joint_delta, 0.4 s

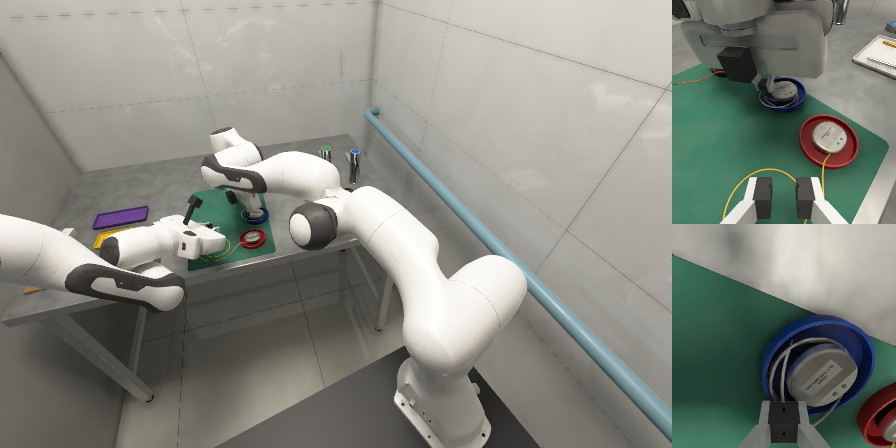R joints 12 78 20 26 -20 85 -83, 803 -130 35, -13 -5 -99, -96 -24 14, 0. L joints -6 51 27 109 -51 -32 -176, 674 0 98, 50 -74 -45, -83 -56 0, 16. Camera -90 -38 719, 66 -33 -67, -45 -89 0

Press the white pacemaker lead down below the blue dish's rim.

R514540500423496525516500
